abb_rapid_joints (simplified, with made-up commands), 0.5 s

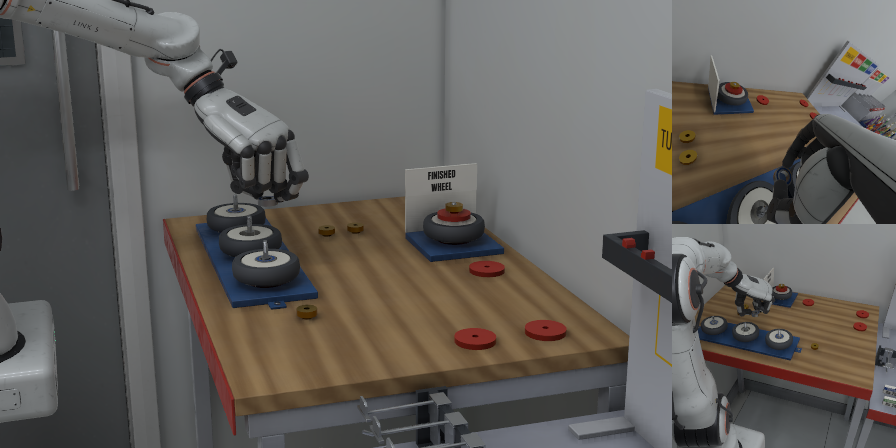R joints -20 -10 122 -58 63 75, 539 57 109, 11 7 -99, 66 -75 2, 13, tips 25 42 155, 25 87 157, 9 64 89, -15 60 80, -31 60 73. Torso joints 383. Base. Camera 220 -1579 590, 24 92 -30, 97 -26 -2
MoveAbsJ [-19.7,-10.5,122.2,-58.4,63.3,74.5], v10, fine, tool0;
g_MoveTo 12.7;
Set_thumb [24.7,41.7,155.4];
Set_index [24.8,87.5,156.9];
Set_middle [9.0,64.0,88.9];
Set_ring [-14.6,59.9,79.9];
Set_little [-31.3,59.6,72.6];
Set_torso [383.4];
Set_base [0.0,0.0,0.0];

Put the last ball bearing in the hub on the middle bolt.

MoveAbsJ [-24.5,-12.2,126.2,-59.3,65.0,78.8], v100, fine, tool0;
g_MoveTo 0.0;
Set_thumb [24.6,49.2,152.5];
Set_index [26.1,79.7,153.2];
Set_middle [9.1,64.0,88.8];
Set_ring [-14.8,60.3,79.4];
Set_little [-30.8,59.6,72.5];
Set_base [0.2,0.0,0.0];
